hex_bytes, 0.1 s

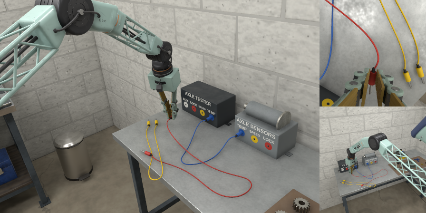R -22 693 1200, 7 98 16, -89 -1 45, 14. Base. Camera 786, -5 47 88, 99 11 0

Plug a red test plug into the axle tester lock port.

74180784D845807962FFF800800800
